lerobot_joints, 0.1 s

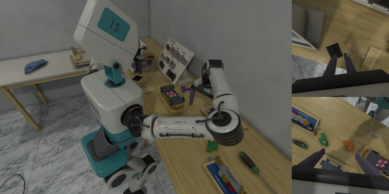R joints 142 57 -123 108 -62 94 -136, 400 -299 934, 0 0 -100, 0 100 0, 128. L joints 117 64 -111 94 -78 92 36, 462 386 844, 0 -1 -100, 14 -99 1, 30. Torso joints 199. Base. Camera -156 -571 1506, 44 62 -65, 79 -61 -5
{"right_j1.pos": 141.9, "right_j2.pos": 57.1, "right_j3.pos": -123.2, "right_j4.pos": 107.6, "right_j5.pos": -61.7, "right_j6.pos": 94.3, "right_j7.pos": -136.4, "right_grip.pos": 100, "left_j1.pos": 116.6, "left_j2.pos": 64.1, "left_j3.pos": -110.9, "left_j4.pos": 94.0, "left_j5.pos": -77.9, "left_j6.pos": 92.4, "left_j7.pos": 36.1, "left_grip.pos": 23, "t1.pos": 199.2, "forward.pos": 0.0, "left.pos": 0.0, "turn_left.pos": 0.0}

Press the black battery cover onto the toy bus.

{"right_j1.pos": 141.9, "right_j2.pos": 57.1, "right_j3.pos": -123.2, "right_j4.pos": 107.6, "right_j5.pos": -61.7, "right_j6.pos": 94.3, "right_j7.pos": -136.4, "right_grip.pos": 100, "left_j1.pos": 114.9, "left_j2.pos": 66.5, "left_j3.pos": -112.0, "left_j4.pos": 92.7, "left_j5.pos": -80.3, "left_j6.pos": 90.5, "left_j7.pos": 42.9, "left_grip.pos": 23, "t1.pos": 199.3, "forward.pos": 0.2, "left.pos": 0.1, "turn_left.pos": 0.0}
